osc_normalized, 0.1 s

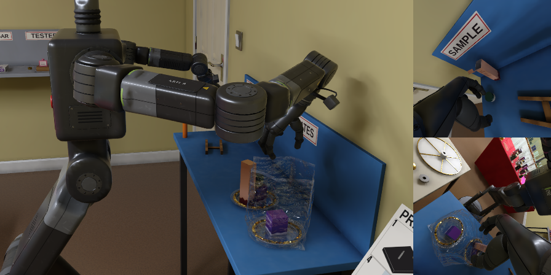R 466 -199 246, 25 28 -93, -97 0 -26, 56, tips 15 11 125, 24 82 125, 6 82 126, -10 40 66, -22 39 59. L 471 576 136, -13 12 -98, -93 -36 8, 46, tips 15 -16 125, 24 -77 125, 6 -78 125, -10 -40 66, -21 -39 60. Base. Camera 33 -1186 648, 21 92 -33, 98 -22 1

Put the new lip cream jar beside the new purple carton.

[0.000, 0.000, 0.000, 0.000, 0.000, 0.000, -0.16, 0.000, 0.000, 0.000, 0.000, 0.000, 0.000, 0.000, 0.000, 0.000, 0.000, 0.000, 0.000, 0.000, 0.000, 0.000, 0.068, 0.083, -0.079, 0.006, 0.013, 0.122, -0.05, 0.000, 0.000, 0.000, 0.000, -0.008, 0.000, 0.000, 0.000, 0.000, 0.000, 0.000, 0.000, 0.000, 0.000, 0.000, 0.000, 0.000, 0.000]
